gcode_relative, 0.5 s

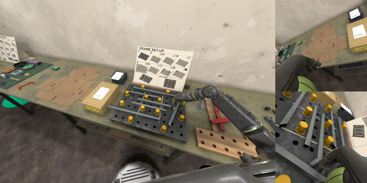R 414 -340 876, 0 0 -100, 69 73 0, 13, tips 15 32 125, 24 60 125, 6 60 126, -10 40 66, -21 39 60. L 302 431 1179, 0 0 -100, -100 0 0, 96, tips 15 12 123, 21 -106 124, 4 -106 125, -13 -107 122, -28 -104 102. Base. Head -10 45. Camera 100 -14 1390, 70 -12 -71, -18 -98 0

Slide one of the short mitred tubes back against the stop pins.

T1 G91 G1 X0.0 Y0.0 Z0.0 A0.0 B0.0 C0.0 S0.0
T1 M100 (thumb) 1.6 15.1 -5.8
T1 M100 (index) -1.8 -6.8 -2.5
T1 M100 (middle) -0.4 -5.0 -3.3
T1 M100 (ring) 0.0 0.0 -3.0
T1 M100 (little) 0.4 0.0 -3.5
